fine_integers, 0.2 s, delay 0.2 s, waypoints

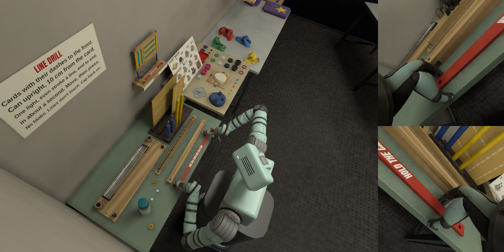R 355 -410 12, 0 0 -100, 100 0 0, 49, tips 13 8 105, 17 68 105, 3 71 105. L 356 62 12, 0 0 -100, -100 0 0, 48, tips 13 -11 104, 18 -72 106, 4 -71 105. Base. Camera 221 486 1481, 18 -52 -84, -88 -47 10
35462,-41013,1198,-22266,-22162,-44,4885,1295,826,10469,1736,6841,10537,344,7103,10502,35555,6235,1184,22258,-22160,88,4830,1258,-1064,10443,1770,-7194,10553,365,-7115,10492,0,0,0

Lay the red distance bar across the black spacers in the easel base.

35430,-41054,1141,-22157,-22189,43,4097,1295,1226,10469,1736,6430,10535,344,6603,10502,35507,6227,1129,22186,-22289,-30,4080,1258,-1465,10443,1771,-6866,10555,365,-6616,10492,-4,-14,-4
